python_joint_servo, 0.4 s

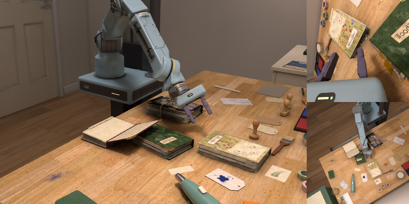R joints -48 53 16 84 -19 -3 -139, 420 639 87, 23 70 -68, 60 -65 -47, 49. Torso joints 448. Base. Camera 1320 1036 517, -80 -49 -36, -53 85 2
arm.servo_j([-0.844, 0.933, 0.281, 1.475, -0.326, -0.056, -2.427])
arm.gripper.move(0.049)
torso.move(0.448)
base.move(0.000, 0.000, 0.000)

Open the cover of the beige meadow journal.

arm.servo_j([-0.668, 1.100, 0.570, 1.389, -0.478, -0.088, -2.502])
